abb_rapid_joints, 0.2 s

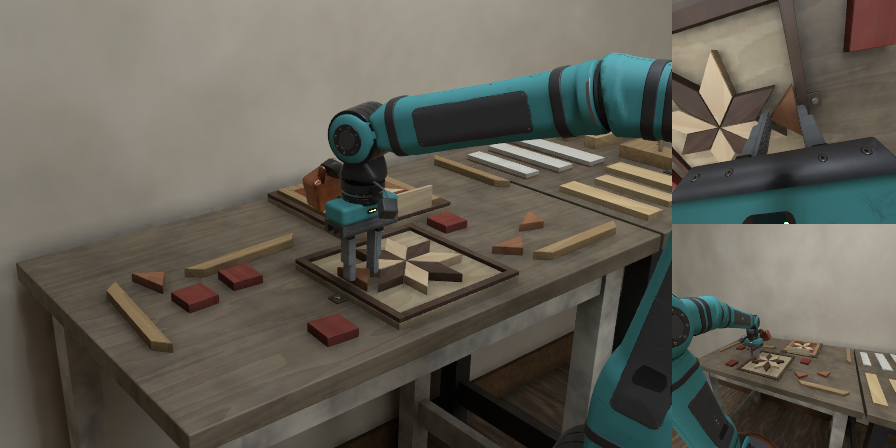R joints -23 -18 125 0 73 18, 429 156 41, 0 0 -100, -9 100 0, 37. Base. Camera -562 841 615, 78 -50 -38, -54 -84 0
MoveAbsJ [-23.0,-18.0,124.7,-0.1,73.2,17.9], vmax, fine, tool0;
g_MoveTo 37.0;
Set_base [0.0,0.0,0.0];

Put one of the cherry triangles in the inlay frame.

MoveAbsJ [-23.1,-17.8,125.3,0.0,72.3,18.0], vmax, fine, tool0;
g_MoveTo 33.9;
Set_base [0.1,-0.2,0.0];
